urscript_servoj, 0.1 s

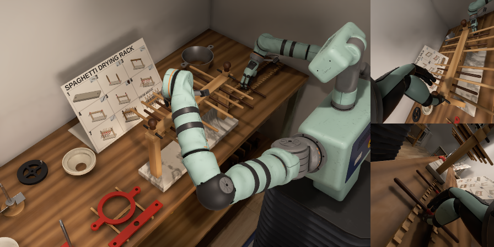R joints 50 55 -38 67 136 -91 -54, 539 -284 25, 0 10 -99, 3 99 11, 17, tips 13 24 104, 18 54 105, 3 55 106. L joints 80 104 -39 109 140 -90 31, 440 331 386, 0 0 -100, -87 50 0, 35, tips 12 -16 105, 18 -63 105, 4 -63 105. Torso joints 222. Base. Camera -174 992 1250, 45 -53 -72, -76 -65 1
servoj([0.8812, 0.9591, -0.6658, 1.1699, 2.3788, -1.5798, -0.9499]) # right
rq_move(201) # right
set_thumb([0.013, 0.024, 0.104]) # right
set_index([0.018, 0.054, 0.105]) # right
set_middle([0.003, 0.055, 0.106]) # right
servoj([1.3879, 1.8118, -0.6732, 1.9027, 2.4508, -1.5659, 0.5454]) # left
rq_move(146) # left
set_thumb([0.012, -0.016, 0.105]) # left
set_index([0.018, -0.063, 0.105]) # left
set_middle([0.004, -0.063, 0.105]) # left
set_torso([0.222])
set_base([0.000, 0.000, 0.0000])

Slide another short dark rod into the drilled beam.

servoj([0.8808, 0.9596, -0.6660, 1.1717, 2.3769, -1.5782, -0.9491]) # right
rq_move(207) # right
set_thumb([0.013, 0.026, 0.104]) # right
set_index([0.018, 0.052, 0.105]) # right
set_middle([0.003, 0.053, 0.106]) # right
set_thumb([0.012, -0.015, 0.104]) # left
set_index([0.018, -0.063, 0.106]) # left
set_middle([0.003, -0.063, 0.106]) # left
